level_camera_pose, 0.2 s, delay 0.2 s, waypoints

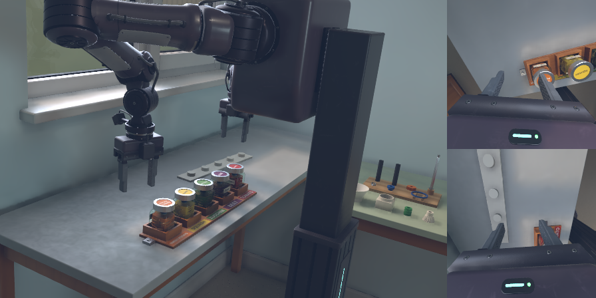R 78 454 1644, 0 100 -1, 87 0 -50, 68. L -168 458 1143, 0 100 0, 76 0 65, 68. Base. Camera 1421, 3 29 96, 100 -9 0
R519613661500600499587500450068 L458614536500600500576500565068 B500500500

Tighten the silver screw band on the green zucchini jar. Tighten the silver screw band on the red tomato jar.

R520613661500600500587500450068 L444614520500600500495500600068
